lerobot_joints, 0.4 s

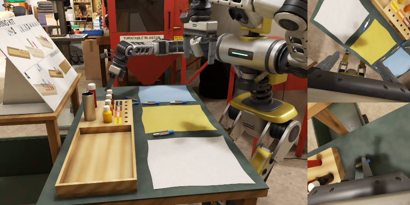R joints 56 74 -51 101 -115 78 -120, 496 -441 67, 42 -15 -89, -57 -81 -14, 19. L joints 126 16 -88 95 -54 98 -98, 342 7 275, 0 0 -100, 0 -100 0, 110. Torso joints 306. Base. Camera 937 634 453, -51 -78 -37, -83 55 -1
{"right_j1.pos": 56.5, "right_j2.pos": 74.1, "right_j3.pos": -51.0, "right_j4.pos": 100.6, "right_j5.pos": -115.2, "right_j6.pos": 78.1, "right_j7.pos": -119.5, "right_grip.pos": 18, "left_j1.pos": 126.0, "left_j2.pos": 16.1, "left_j3.pos": -88.2, "left_j4.pos": 94.8, "left_j5.pos": -54.3, "left_j6.pos": 98.0, "left_j7.pos": -98.0, "left_grip.pos": 100, "t1.pos": 305.7, "forward.pos": 0.0, "left.pos": 0.0, "turn_left.pos": 0.0}

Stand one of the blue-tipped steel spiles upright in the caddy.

{"right_j1.pos": 57.8, "right_j2.pos": 72.3, "right_j3.pos": -49.0, "right_j4.pos": 93.7, "right_j5.pos": -107.7, "right_j6.pos": 82.8, "right_j7.pos": -113.3, "right_grip.pos": 19, "left_j1.pos": 126.0, "left_j2.pos": 16.1, "left_j3.pos": -88.2, "left_j4.pos": 94.8, "left_j5.pos": -54.3, "left_j6.pos": 98.0, "left_j7.pos": -98.0, "left_grip.pos": 100, "t1.pos": 305.7, "forward.pos": -0.2, "left.pos": 0.0, "turn_left.pos": 0.0}
